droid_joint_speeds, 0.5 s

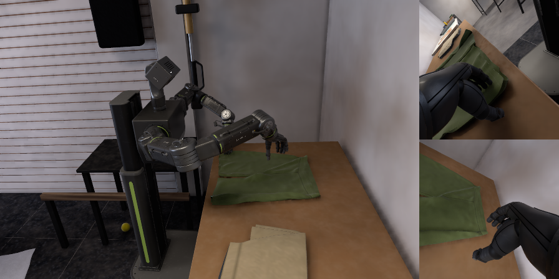R joints 111 52 -98 88 115 -64 -21, 564 -198 262, 0 0 -100, 57 82 0, 59, tips 13 4 105, 18 75 106, 3 75 105, -11 75 103, -24 77 91. L joints 91 93 -116 125 116 -53 -76, 310 287 20, 0 -4 -100, 0 100 -4, 50, tips 13 -7 105, 18 -70 106, 3 -71 105, -11 -71 102, -23 -73 92. Torso joints 624. Base. Camera 525 -1350 888, -17 89 -43, 99 15 -8

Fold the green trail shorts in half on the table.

[0.00, 0.00, 0.00, 0.00, 0.00, 0.00, 0.00, 0.27, 0.000, 0.000, 0.000, 0.000, 0.000, 0.000, 0.000, 0.000, 0.000, 0.000, 0.000, 0.000, 0.000, 0.000, 0.000, -0.01, -0.01, -0.01, 0.00, 0.00, 0.02, -0.01, 0.38, 0.000, 0.000, 0.000, 0.000, -0.002, 0.000, 0.000, 0.000, 0.000, 0.000, 0.006, 0.000, 0.000, 0.008, 0.000, 0.000, 0.000, 0.000, 0.000]
